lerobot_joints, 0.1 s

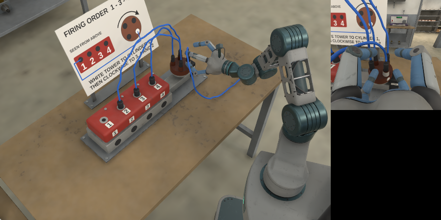R joints 97 -40 39 127 -62 -49 74, 497 -457 180, 93 -35 -12, -33 -64 -69, 67, tips 0 -43 158, 43 0 157, 0 43 157, -43 0 157. Torso joints 572. Base. Camera 274 655 1214, 19 -59 -78, -96 -28 -2
{"j1.pos": 96.6, "j2.pos": -40.1, "j3.pos": 39.2, "j4.pos": 127.4, "j5.pos": -62.3, "j6.pos": -48.7, "j7.pos": 73.9, "grip.pos": 42, "thumb_x.pos": 0.0, "thumb_y.pos": -43.0, "thumb_z.pos": 157.8, "index_x.pos": 43.2, "index_y.pos": 0.0, "index_z.pos": 157.2, "middle_x.pos": 0.0, "middle_y.pos": 43.1, "middle_z.pos": 157.4, "ring_x.pos": -43.5, "ring_y.pos": 0.0, "ring_z.pos": 157.4, "t1.pos": 572.4, "forward.pos": 0.0, "left.pos": 0.0, "turn_left.pos": 0.0}

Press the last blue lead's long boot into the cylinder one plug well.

{"j1.pos": 98.7, "j2.pos": -35.5, "j3.pos": 30.0, "j4.pos": 128.9, "j5.pos": -57.5, "j6.pos": -30.6, "j7.pos": 77.3, "grip.pos": 42, "thumb_x.pos": 0.0, "thumb_y.pos": -43.1, "thumb_z.pos": 157.7, "index_x.pos": 44.1, "index_y.pos": 0.0, "index_z.pos": 158.0, "middle_x.pos": 0.0, "middle_y.pos": 43.7, "middle_z.pos": 157.4, "ring_x.pos": -44.3, "ring_y.pos": 0.0, "ring_z.pos": 157.8, "t1.pos": 572.4, "forward.pos": -0.1, "left.pos": 0.0, "turn_left.pos": 0.0}
